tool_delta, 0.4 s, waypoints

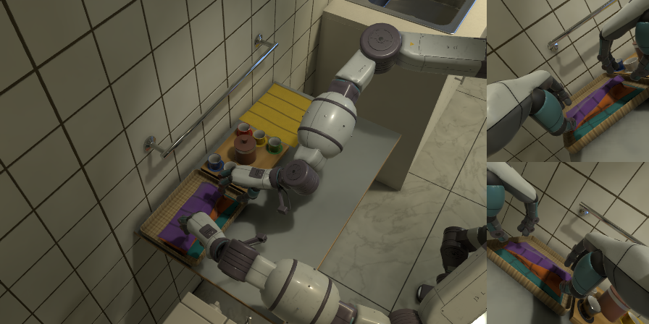R -62 1181 829, -42 89 16, -83 -45 33, 37, tips 21 30 153, 30 87 154, 6 87 154. L -161 1181 683, -31 90 31, 63 44 -64, 32, tips 21 -32 153, 30 -84 154, 6 -85 154. Base. Camera 1278, -2 78 63, 100 2 0

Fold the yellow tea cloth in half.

R500499495502500500512t500495500i500506500m500506500 L501501494498501501514t500506500i500493500m500493500 B500500500
